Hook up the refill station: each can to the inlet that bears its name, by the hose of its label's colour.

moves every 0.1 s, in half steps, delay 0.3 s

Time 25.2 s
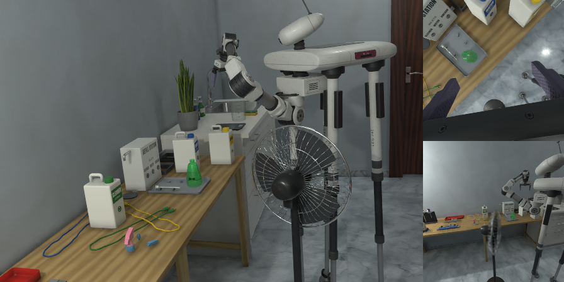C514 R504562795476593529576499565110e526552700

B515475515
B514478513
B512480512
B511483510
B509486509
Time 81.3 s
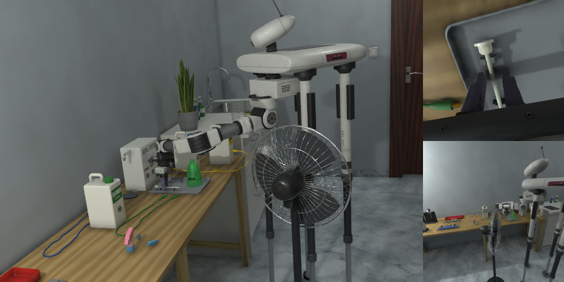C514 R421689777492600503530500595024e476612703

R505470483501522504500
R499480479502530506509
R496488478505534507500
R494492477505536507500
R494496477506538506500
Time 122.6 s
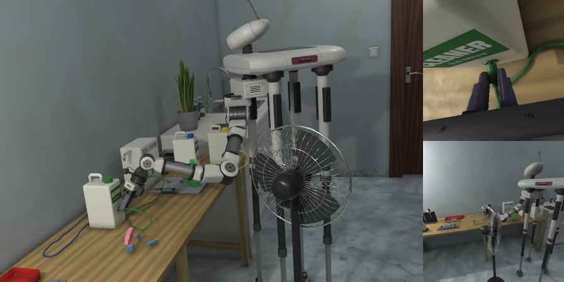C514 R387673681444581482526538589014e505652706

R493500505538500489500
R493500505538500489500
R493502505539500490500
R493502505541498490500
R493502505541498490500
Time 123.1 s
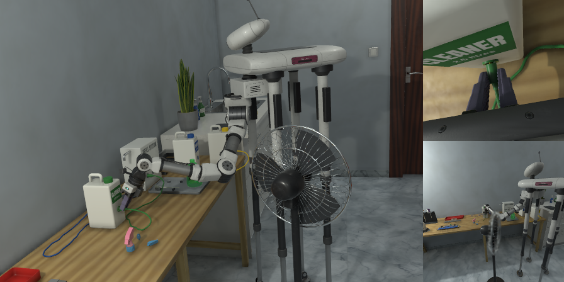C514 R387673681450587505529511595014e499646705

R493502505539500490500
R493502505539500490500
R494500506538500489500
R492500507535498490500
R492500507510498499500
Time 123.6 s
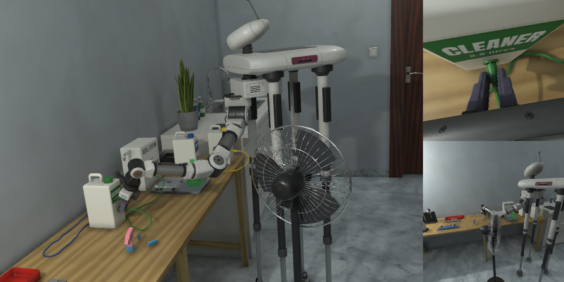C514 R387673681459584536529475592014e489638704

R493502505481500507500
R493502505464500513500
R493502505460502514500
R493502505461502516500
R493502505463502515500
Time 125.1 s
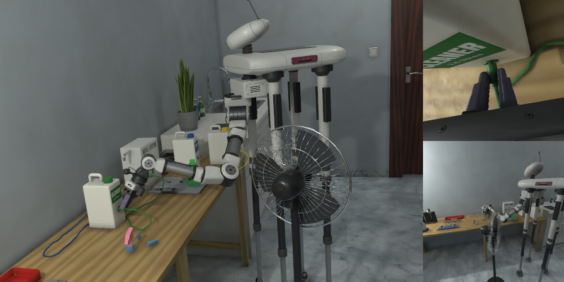C514 R387673682443581482526538589014e504654708

R493502505539500490500
R493500505536500489500
R493500505523500494500
R493500505510500499500
hold
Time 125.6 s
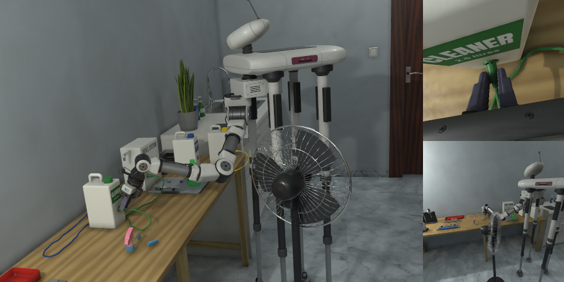C514 R387673681452587511529504596014e497646706

hold
R493500505499500503500
R493502505486500507500
R493502505470502511500
R493502505462502513500
R493502505462502513500
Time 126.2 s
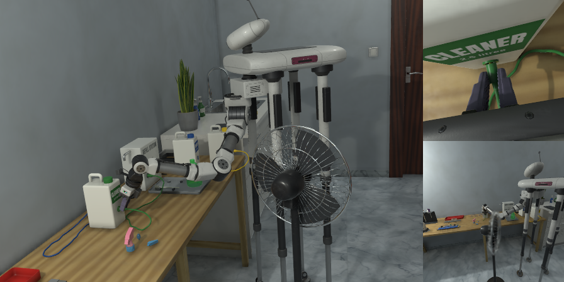C514 R387673681453587513528501596014e497646706

R493502505462502513500
R495502504460502514500
R495502504460504514500
R493500505462504513500
R493500505462504513500
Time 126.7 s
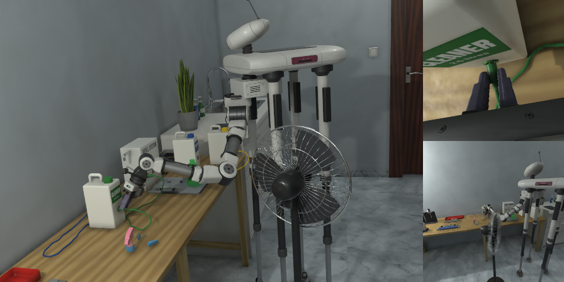C514 R387673681444581484526536590014e504655709

R493500505462502513500
R495500504460502514500
R495500504465504510500
R495500504492504503500
R495500504521504495500
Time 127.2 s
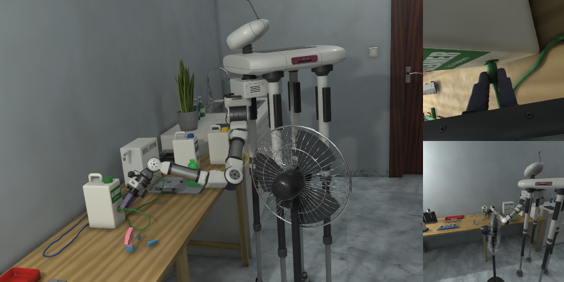C514 R387673681436565458521566572014e511663715

R495500504536502489500
R493500505538500489500
R493502505539500490500
R493502505539500490500
R495502504539500490500
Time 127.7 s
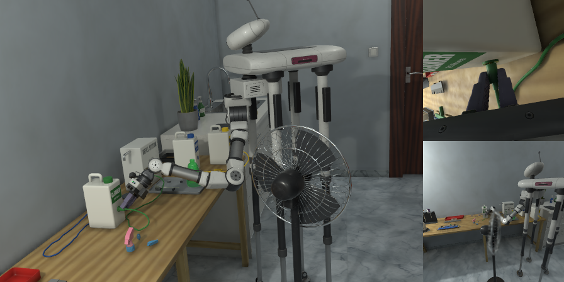C514 R387673681438569464523561576014e508660712

R493502505541500490500
R493502505541500490500
R493502505539500490500
R493502505539500490500
R493502505541500490500
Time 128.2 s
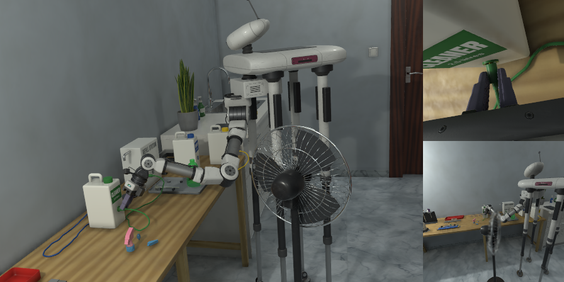C514 R387673681445583491528528592014e501652708

R493502505540500488500
R493500505535500490500
R493502505508500499500
R493502505479500507500
R493502505464500513500
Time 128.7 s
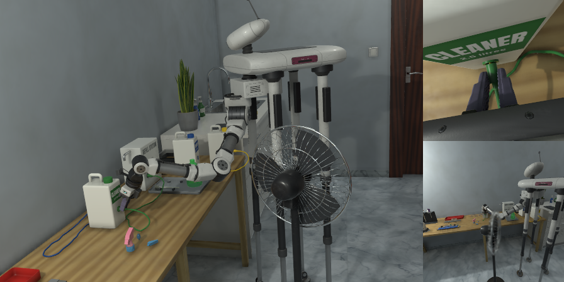C514 R387673681455587521529492595014e492644706

R493502505460500514500
R493502505461502516500
R493502505460502514500
R493502505462502513500
R493502505462502513500
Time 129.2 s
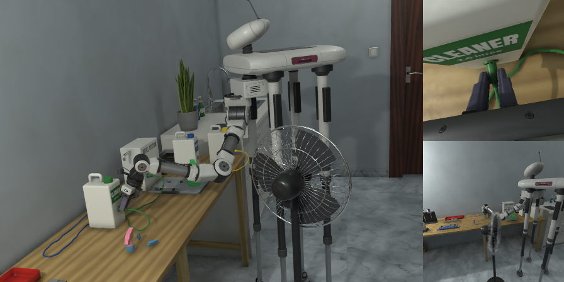C514 R387673681449586502528515595014e499651708

R493502505462504513500
R495500504460504514500
R495500504460504514500
R493500505462502511500
R493500505462502511500
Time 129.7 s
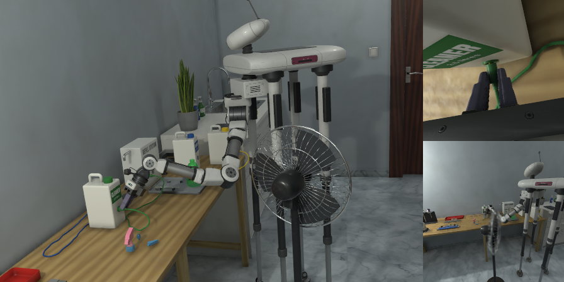C514 R387673681441576473525549584014e506660712

R495500504466504512500
R495500504493504505500
R495500504521504495500
R495500504536502489500
R493500505538500489500
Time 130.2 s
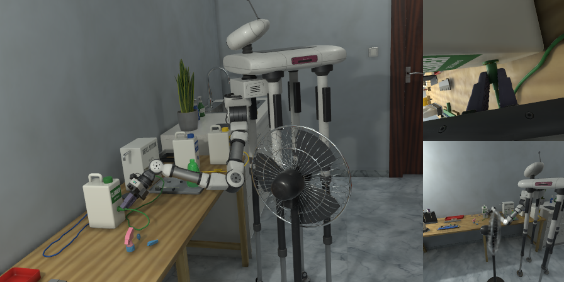C514 R387673681434558452518575564014e511666718

R493502505539500490500
R493502505539500490500
R493502505539500490500
R493502505541500490500
R493502505541500490500
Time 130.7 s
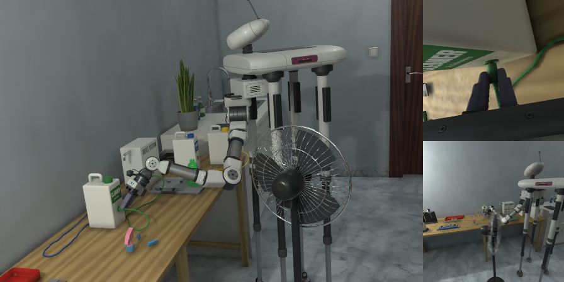C514 R387673681440576474525549583014e505658712

R493502505539500490500
R493502505539500490500
R493502505536500489500
R493500505525500493500
hold
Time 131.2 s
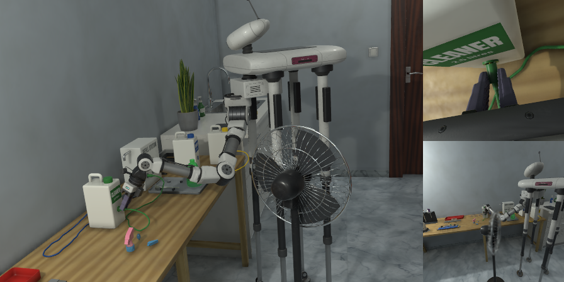C514 R387673681449586502529515595014e497650708

hold
R498502505
R501502504501500502522
hold
hold
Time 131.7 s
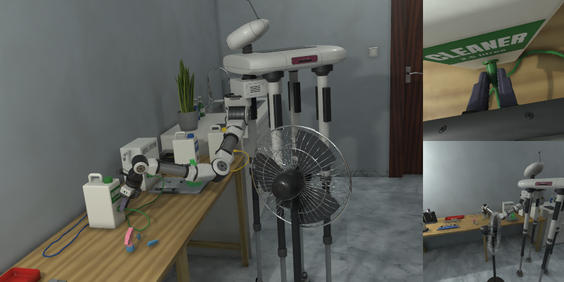C514 R387673681453587514529500596014e494647707

R501500502
hold
hold
hold
hold
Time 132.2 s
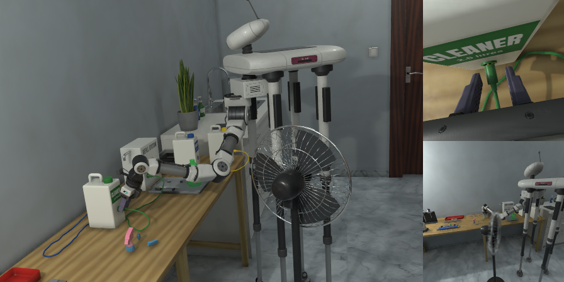C514 R387673682452587515529500596036e494648708

R504490499
R508480499500502500500
R513468502499506498500
R518462509499510496500
R520462521495518493500
R520470531494526489500
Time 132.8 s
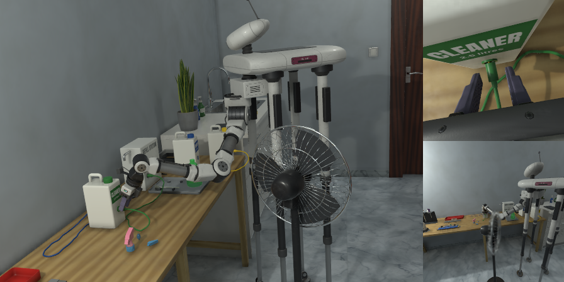C514 R388670682452587515530500596036e495647707

R520476538493532487500
R519480542493534487497
R518484545492536488500e493478492
R517484543492536488500
R519484542490536491500
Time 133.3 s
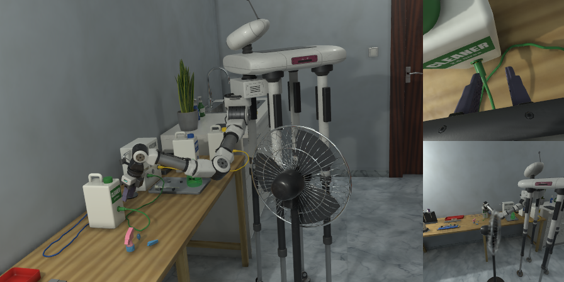C514 R393662688463591520549501587036e494642704

R517484543490536491500e496476489
R511486543488536491500e496462482
R504488541488534491500e491454482
R489494542488534491500e481450488
R477500542487534492500e468448494
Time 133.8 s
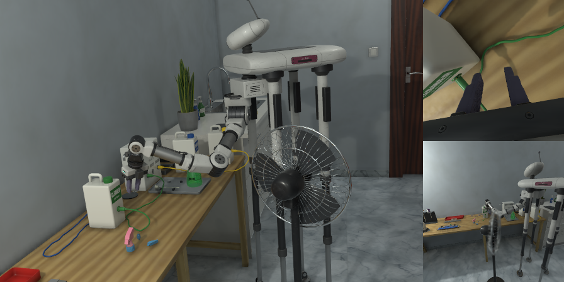C514 R397658700478595521574502567033e493636701

R467504544487536494500e458460506
R460506544488536496500e450470515
R455508541486534496500
R453512536486534496500
R449516529485534499500
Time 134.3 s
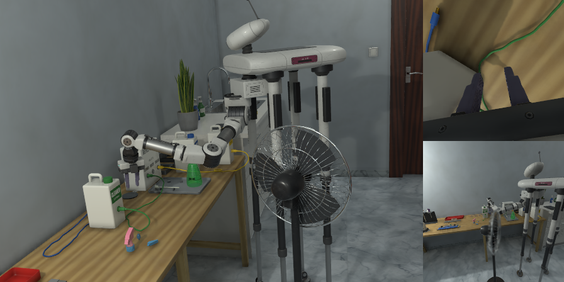C514 R393657711490598514591503540033e484625701

R445520526485536499500
R442522523485536501500
R442524521485534501500
R442526521486534503500
R441524519484534503500
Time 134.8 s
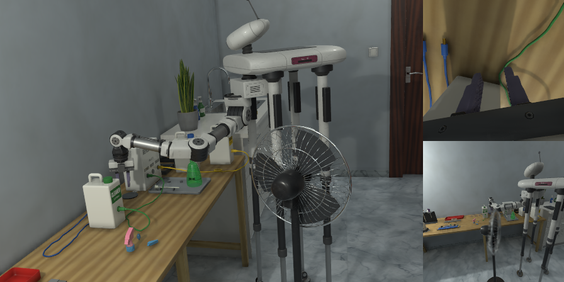C514 R380661719495600503599504509033e469619709

R441524519485534505500
R441524519487534505500
R445528517487532505500
R448532514489528506500
R460536506491520505500
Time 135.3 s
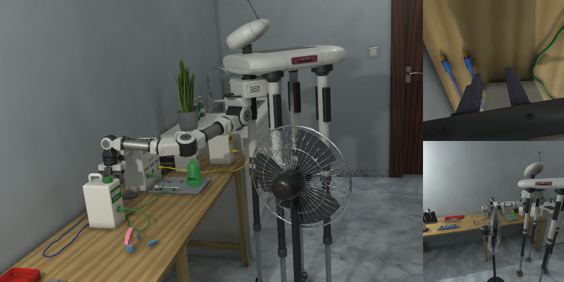C514 R364668724492599492597506478033e457617721

R470538500495514504500
R484532497
R492524494
R497512497
R499504498
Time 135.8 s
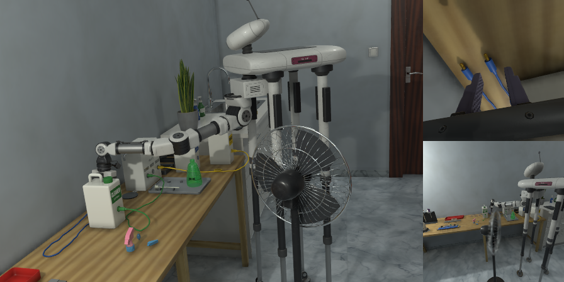C514 R353677726487598487591507459033e451618729

hold
hold
R497508497
R494518494500498500500
R490530491500496500500
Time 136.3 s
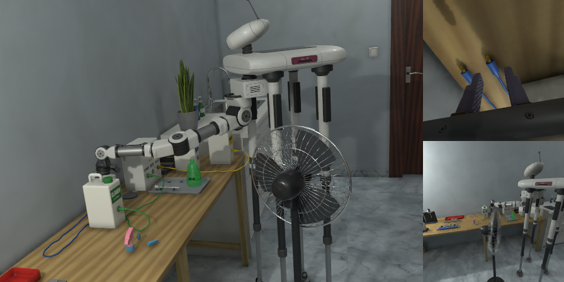C514 R353679726487598487591507459033e451619730

R487538488500496500500
R489542487
R492538490498498501500
R495528491
R496516495
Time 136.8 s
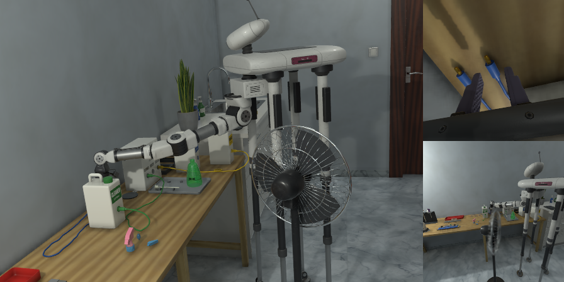C514 R350687723487598487592507461033e448621736

hold
R498502501
hold
R500500500500500500467
hold
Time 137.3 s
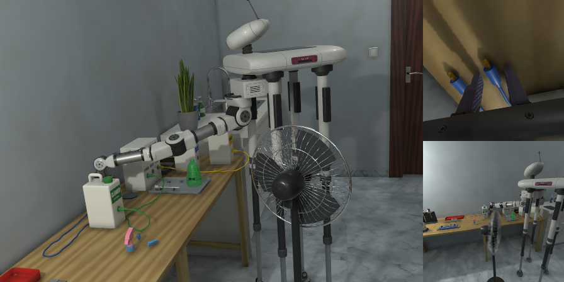C514 R350691722487598486592507462033e447622739

hold
hold
hold
hold
hold
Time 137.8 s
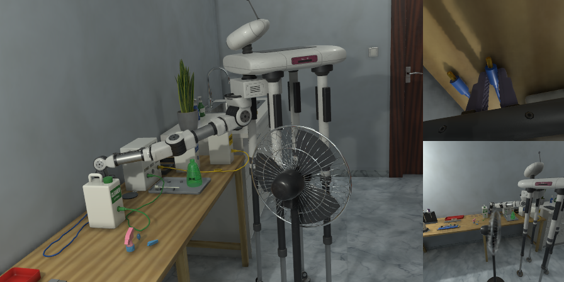C514 R350691722487598486592507462014e447622739

hold
R504496505502500499500
R510490509
R522482515502504499500
R541476520499506498500
R566472523498508494500
R584470528499510492500e564512422
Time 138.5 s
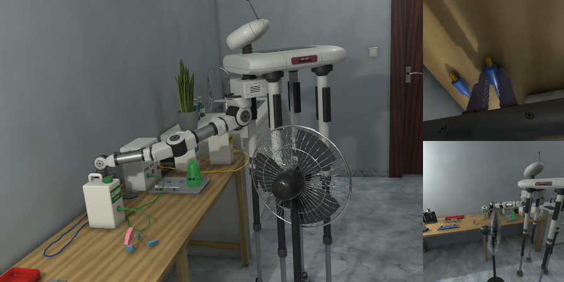C514 R351689723487598487592507462014e448622737

R594470526501508491500e564510429
R595468522505504490500e559506439
R588466515511494488500
R580462510517484488500
R570458507521474488500
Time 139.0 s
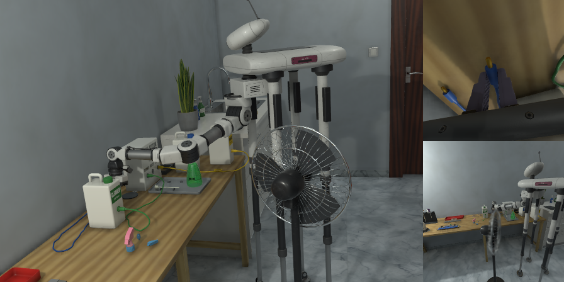C514 R370682730490599487589503455014e462626718

R568456506524470489500e541506471
R565454505525470491500e543492466
R563452505525470493500e549472457
R561452506525468493500e553472458
R561454506526468495500e558490465
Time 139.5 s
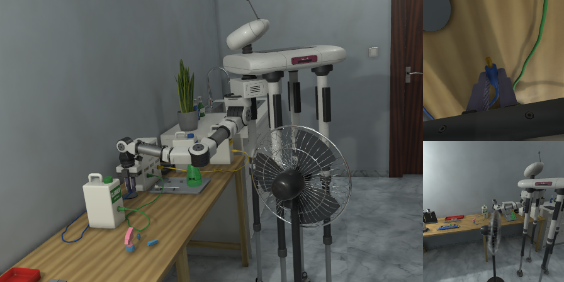C514 R391670732500600504597501474014e477627706

R561454506527468497500e564490465
R560452507527470499500e569492467
R560448507525472500500e567502474
R556446510525474500500e564514482
R553438517523478500500e554510485
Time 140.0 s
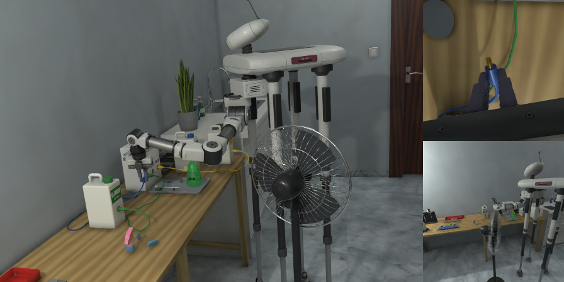C514 R405659734500597524600501499014e489624698

R547426526520484502500e543504489
R544412533518492502500e526490491
R542404540516498503500e518476490
R541402543513500502500e519446483
R539400544513500502500e517440483
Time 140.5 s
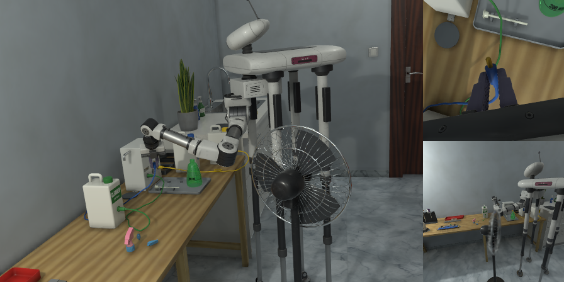C514 R420640739491590544598500518014e506624693

R539398544513502502500e511450488
R539398545515502501500e502460493
R539398545515502501500e499464496
R539398545514502504500e497464497
R539398545514502504500e497460497
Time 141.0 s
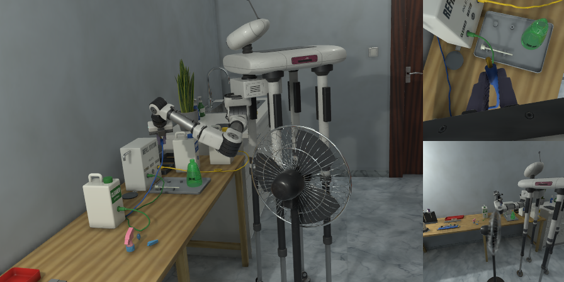C514 R431614750490584554598500518014e509612690

R539400545513500502500e497460497
R539396544513500502500e493454498
R541398543515502501500
R538400535516502503500
R533404522518500502500
